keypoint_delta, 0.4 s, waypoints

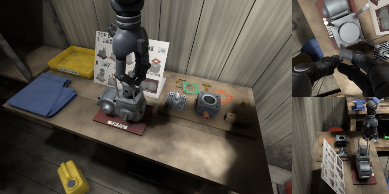R -43 319 374, -1 100 0, 70 1 72, 0, tips 0 -9 176, 15 10 178, -15 5 176. Base. Camera 607, 0 74 68, 100 0 0

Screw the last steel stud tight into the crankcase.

R494500499496500514508500486t500517491i500483492m500492497 B500500500
